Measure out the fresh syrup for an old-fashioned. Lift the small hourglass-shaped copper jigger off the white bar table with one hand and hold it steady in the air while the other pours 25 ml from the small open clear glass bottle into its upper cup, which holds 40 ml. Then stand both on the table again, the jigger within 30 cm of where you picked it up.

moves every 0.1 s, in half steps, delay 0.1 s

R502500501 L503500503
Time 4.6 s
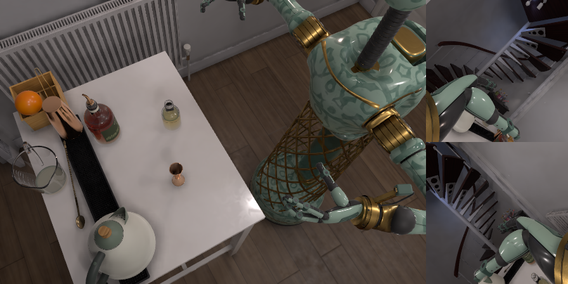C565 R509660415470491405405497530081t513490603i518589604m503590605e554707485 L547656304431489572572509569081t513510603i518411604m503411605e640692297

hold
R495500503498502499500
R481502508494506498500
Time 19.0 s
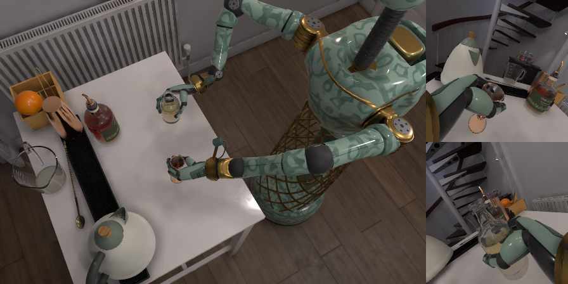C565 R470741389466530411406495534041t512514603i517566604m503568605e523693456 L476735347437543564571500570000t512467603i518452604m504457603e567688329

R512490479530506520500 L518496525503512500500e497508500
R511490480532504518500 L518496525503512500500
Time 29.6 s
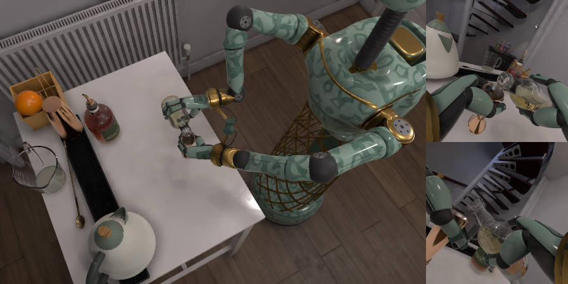C565 R475729378429565472433426497041t513514604i518565604m504568605e523674423 L484733365458539582588493548000t512468604i517452604m503457604e569689325

hold
hold
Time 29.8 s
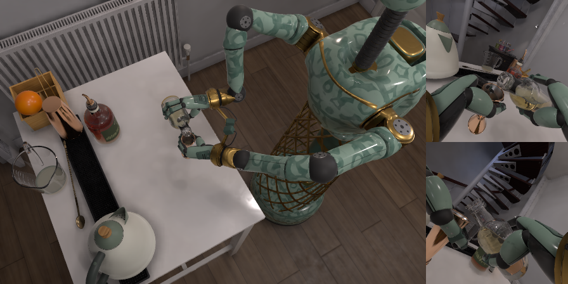C565 R475729378429565472433426497041t513514604i518565604m504568605e523674423 L484733365458539582588493548000t512468604i517452604m503457604e569689325

hold
R506500499497500497500
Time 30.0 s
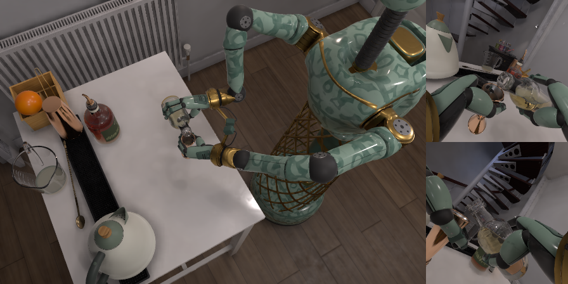C565 R475729378429565472433426497041t513514604i518565604m504568605e523674423 L484733365458539582588493548000t512468604i517452604m503457604e569689325

R506504499491500495500
R503510503481498492500 L507498501
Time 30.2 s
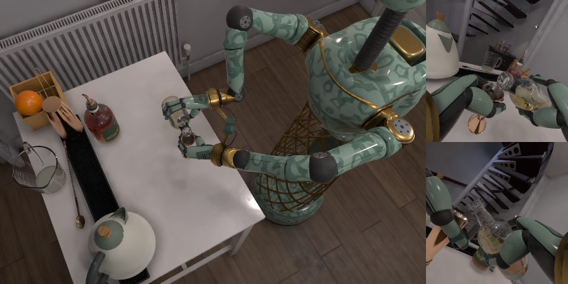C565 R475730377431565469432427500041t513514604i518565604m504568605e523675424 L484733365458539582588493548000t512468604i517452604m503457604e569689325

R501516506472498487500 L507498498500498500500
R500522510471498484500 L504498493502494501500
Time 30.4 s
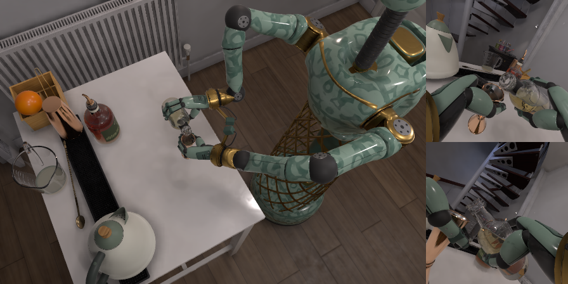C565 R475732378434565462428431507041t513514604i518565604m504568605e522677426 L484733364457539582587493549000t512468604i517452604m503457604e569689325

R497522516471496484500 L500500490502492501500
R496522520470496486500 L498502483500490500500
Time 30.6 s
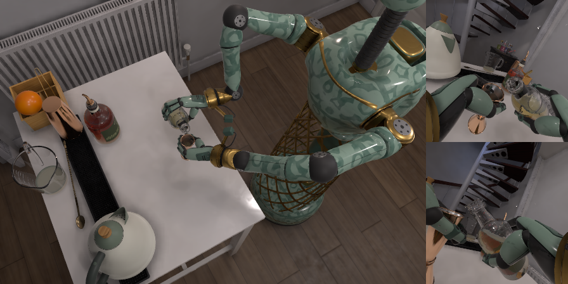C565 R474735379439564453424437513041t513514604i518565604m504568605e521680430 L483734363455538581586493551000t512468604i517452604m503457604e569688325

R496522520469496485500 L495502478500488500500
R496522520470496483500 L495502475500488500500
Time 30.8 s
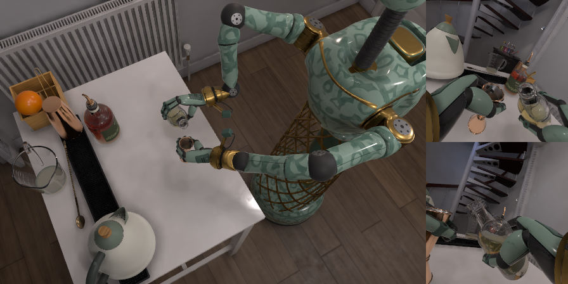C565 R474738381443561445420443520040t513514604i518565604m504568605e520683434 L482734360451538579583493555000t512468604i517452604m503457604e568688326

R493522521471496484500 L495502475500488500500
R493520521471494484500 L495502475500486503500
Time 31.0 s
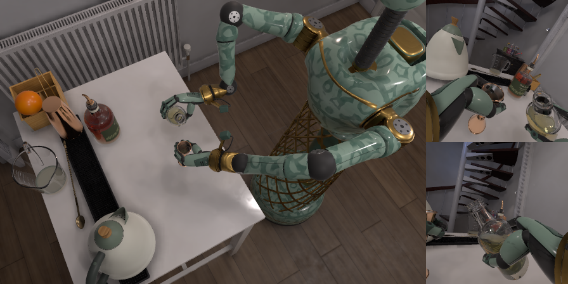C565 R473740383447559439417449523040t513514604i518565604m504568605e520684437 L481734358449538577581493558000t512468604i517452604m503457604e568688326

R496520520471494482500 L496504476500486503500
R496518520473496483500 L495504478500488500500
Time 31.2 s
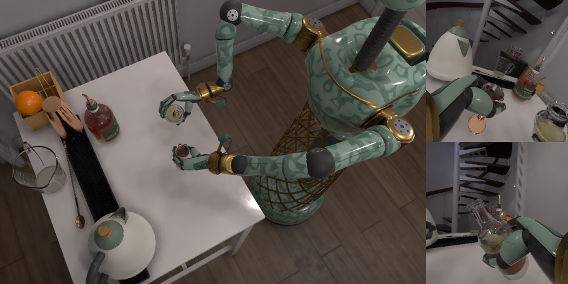C565 R472742385452554431413458527040t512514604i518565604m504568605e519687441 L479735355444538574578494562000t512468604i517452604m503457604e568688327

R496514517471496484500 L493506476500488500500
R497512516471496482500 L495512478500488500500
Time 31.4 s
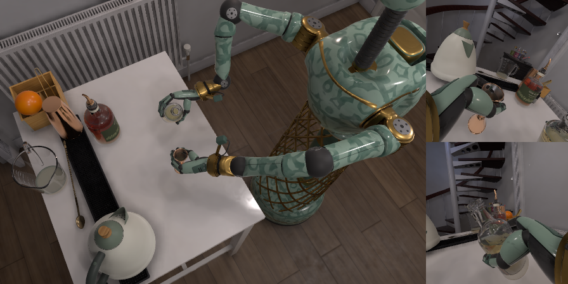C565 R471744386457549424410467529040t512514603i518565604m504568605e520689445 L478736352441538572575493565000t512468604i517452604m503457604e567689328

R497510513471496482500 L497514479500490500500
R500506510473498483500 L500518484500492500500
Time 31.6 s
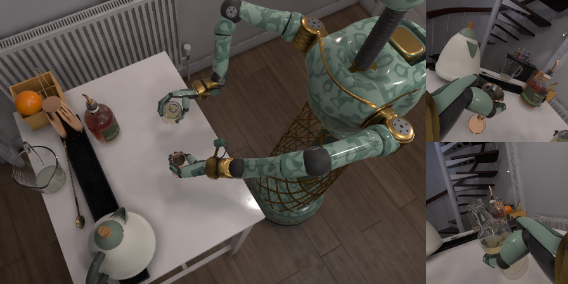C565 R470746388463541417407480531040t512514603i518565604m504568605e521693449 L476738349438538569572493569000t512468604i517452604m503457604e567691329

R501504508473498483500 L503524490500494500500
R501506506473498483500 L504526495e496542502
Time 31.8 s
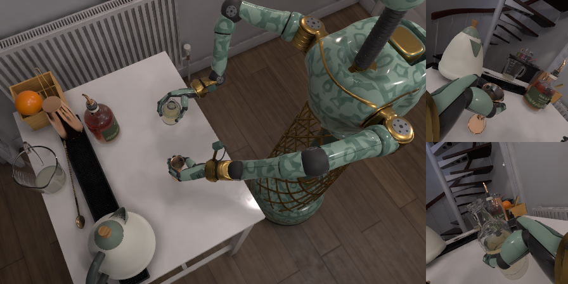C565 R470747389466534412406490532040t512514603i518565604m504568605e521695452 L475741348436537567570493571000t512468604i517452604m503457604e566694330

R503512503476500482500e499514502 L506526499e499544502
R504520501485500490500e498528493 L508518499e501528506
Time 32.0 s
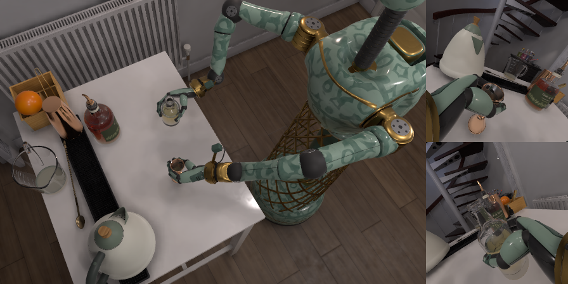C565 R470748389468528409405500533040t512514603i518565604m504568605e521697452 L475744347436538567570493571000t512468604i517452604m504457604e566698329

R506526499 L510510500e499522504
R506522499 L507510504
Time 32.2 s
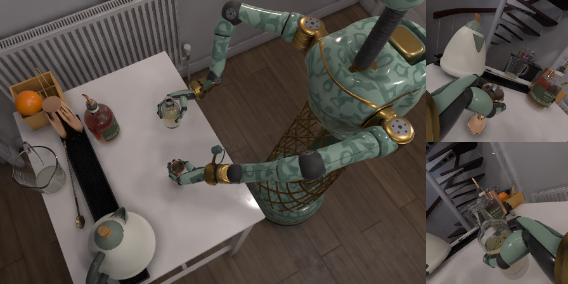C565 R470751389469526409405501532040t512514603i518565604m504568605e521700452 L475746347436538567570493571000t512468604i517452604m503457604e566699329

R504514498 L509510502
R503508500 L509508502
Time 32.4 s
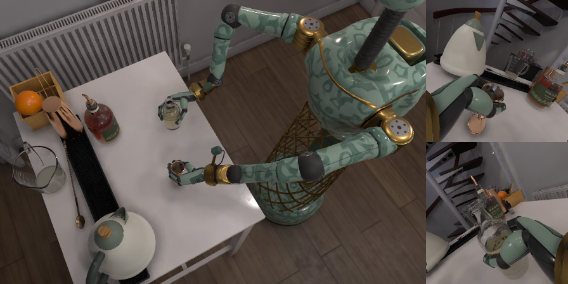C565 R470753389469526409405501533040t512514603i518565604m504568605e521701451 L475747347436538567570493571000t512468604i517452604m503457604e566701330

R504506501 L509506502
R506502499 L509502502
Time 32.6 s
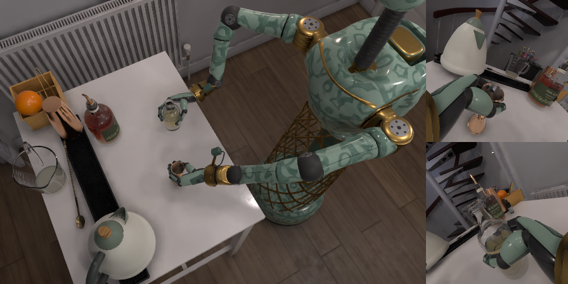C565 R470754389469526409405501533040t512514603i518565604m504568605e521702451 L475748347436538567570493571000t512468604i517452604m503457604e566701330

R506500499 L509500502
hold
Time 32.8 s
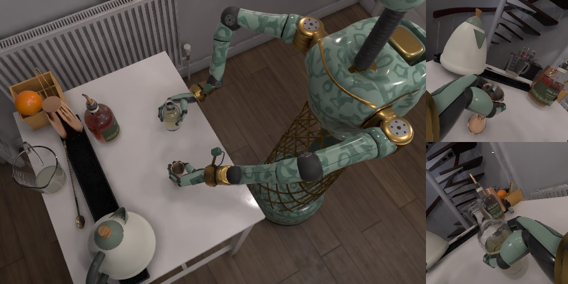C565 R470755389469526409405501533040t512514603i518565604m504568605e521702450 L475749347436538567570493571000t512468604i517452604m504457604e566702330

hold
hold
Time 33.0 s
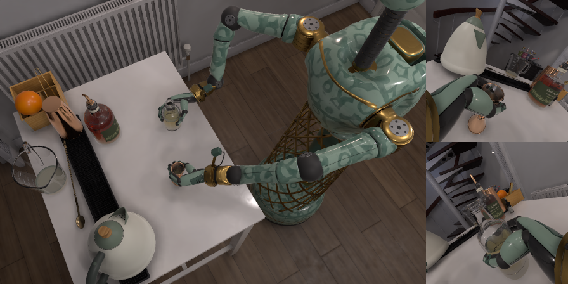C565 R470755389469526409405501533040t512514603i518565604m504568605e521702450 L475749347436538567570493571000t512467604i517452604m504457604e566702330

hold
hold
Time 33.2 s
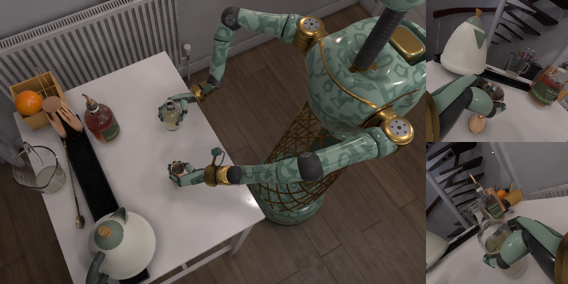C565 R470755389469526409405501533040t512514603i518565604m504568605e521702450 L475749347436538567570493571000t512467604i517452604m504457604e566702330

hold
hold
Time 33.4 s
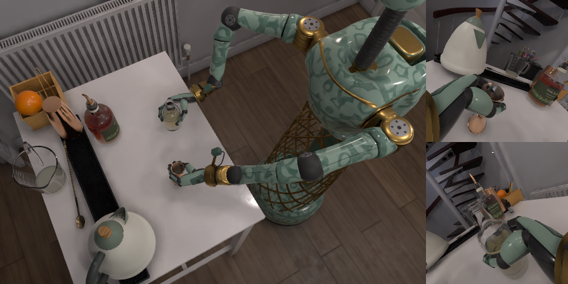C565 R470755389469526409405501533040t512514603i518565604m504568605e521702450 L475749347436538567570493571000t512467604i517452604m504457604e566702330

hold
hold
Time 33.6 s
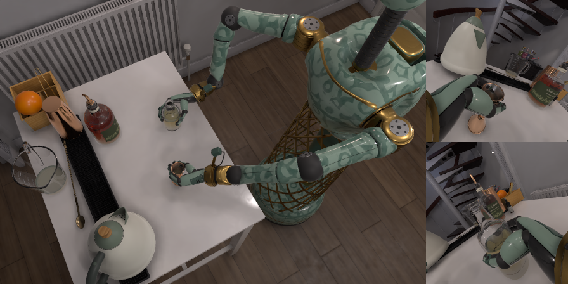C565 R470755389469526409405501533040t512514603i518565604m504568605e521702450 L475749347436538567570493571000t512467604i517452604m504457604e566702330

hold
hold
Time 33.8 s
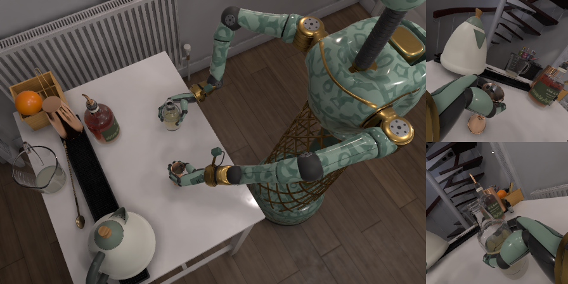C565 R470755389469526409405501533040t512514603i518565604m504568605e521702450 L475749347436538567570493571000t512467604i517452604m504457604e566702330

R503500500t503533490i499477495m500487497 Lt501495498
Rt501515498i499490499m500494499 Lt500498499i500501500
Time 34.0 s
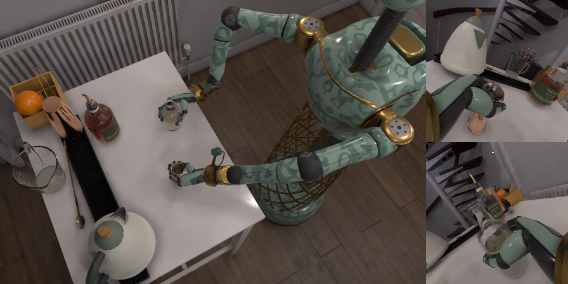C565 R470755389469526409405501533040t512514604i518566604m504568605e521702450 L475749347436538567570493571000t512467603i517452604m504457604e566702330

Rt500499500i500501500m500501500 Lt500501500i500499500m500499500
Rt500498500i500502500m500502500 Lt500502500i500498500m500498500
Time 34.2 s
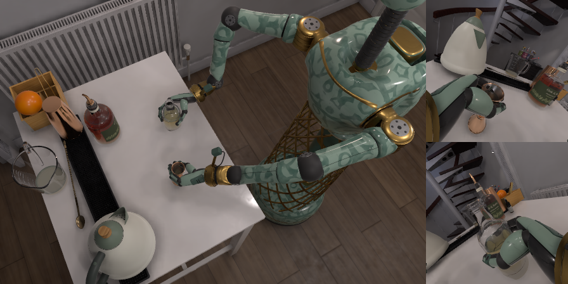C565 R470755389469526409405501533043t512512604i518567604m504569605e521702450 L475749347436538567570493571002t512468603i517451604m504457604e566702330

Rt500498500i500502500m500503500 Lt500503500i500497500m500496500
Rt500497500i500503500m500504500 Lt500504500i500496500m500495500
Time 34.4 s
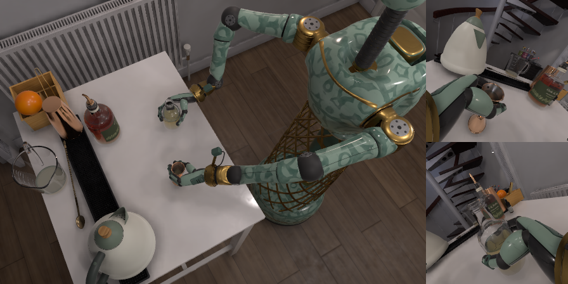C565 R470755389469526409405501533046t512511604i518569604m504570605e521702450 L475749347436538567570493571004t512469603i517450604m503455604e566703330

Rt500489500i500510500m500510500 Lt500511501i500488501m500486501
Rt500481500i500520500m500517500 Lt500519501i500480501m500480501
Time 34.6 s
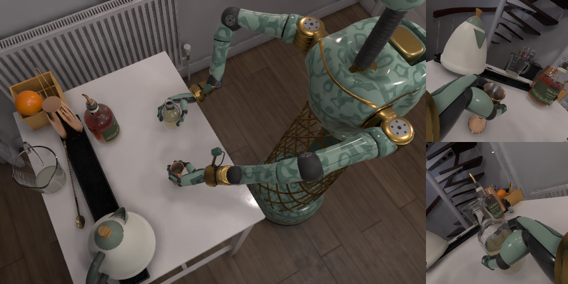C565 R470755389469526409405501533052t512508604i518572605m504574605e521702450 L475749347436538567570493571012t512473604i517446605m503451604e566703330

Rt500481499i500516500m500516500 Lt500521501i500479501m500477501
Ri500511499 Li500486500
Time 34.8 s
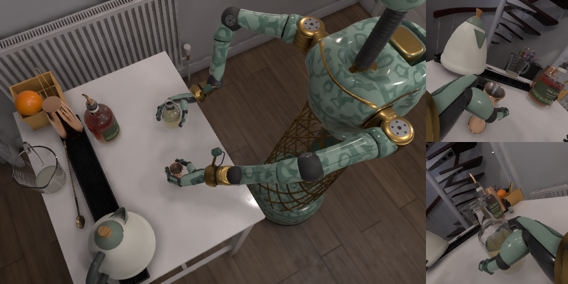C565 R470755389469526409405501533079t512495604i518586605m504586605e521702450 L475749347436538567570493571038t512485605i517432606m503436605e566702330

Li500495500
R504498498
